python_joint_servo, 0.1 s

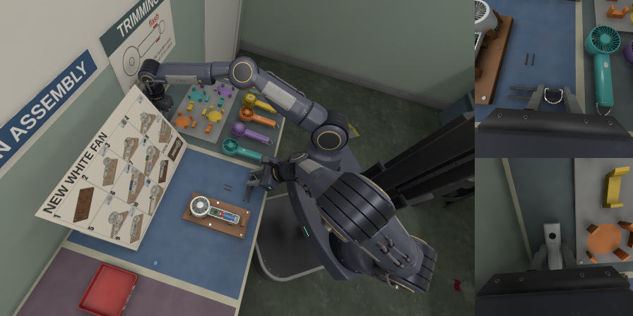R joints 38 66 32 30 132 -78 104, 600 -540 16, 3 -2 -100, -83 56 -3, 29. L joints -41 62 26 118 69 -48 122, 304 -176 21, 49 -31 -82, -54 -84 0, 38. Torso joints 477. Base. Camera 537 106 773, -23 -44 -87, -96 27 12
right.servo_j([0.662, 1.150, 0.556, 0.528, 2.305, -1.368, 1.807])
right.gripper.move(0.029)
left.servo_j([-0.721, 1.082, 0.459, 2.059, 1.211, -0.846, 2.132])
left.gripper.move(0.038)
torso.move(0.477)
base.move(0.000, 0.000, 0.000)

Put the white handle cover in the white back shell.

right.servo_j([0.658, 1.149, 0.557, 0.523, 2.305, -1.373, 1.806])
right.gripper.move(0.025)
left.servo_j([-0.718, 1.080, 0.458, 2.057, 1.215, -0.842, 2.125])
left.gripper.move(0.033)
